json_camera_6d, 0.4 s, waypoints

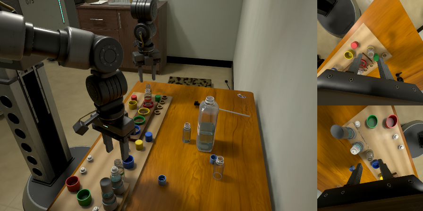R -116 128 658, 2 83 55, -84 -29 46, 46. L -49 -121 1042, 2 84 55, 95 -19 26, 46. Base. Camera 590, -2 -84 -55
{"right": {"position": [-0.116, 0.128, 0.658], "rotation": [-0.547, 0.472, -0.691, -0.837, -0.292, 0.463], "gripper": 0.046}, "left": {"position": [-0.049, -0.121, 1.042], "rotation": [-0.321, -0.515, 0.795, 0.947, -0.188, 0.261], "gripper": 0.046}, "base": [0.000, 0.000, 0.000]}

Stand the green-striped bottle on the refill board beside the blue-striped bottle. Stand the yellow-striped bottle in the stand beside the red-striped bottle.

{"right": {"position": [-0.117, 0.184, 0.693], "rotation": [-0.548, 0.469, -0.693, -0.836, -0.290, 0.465], "gripper": 0.046}, "left": {"position": [-0.046, -0.069, 1.077], "rotation": [-0.321, -0.514, 0.795, 0.947, -0.188, 0.261], "gripper": 0.046}, "base": [0.000, 0.000, 0.000]}
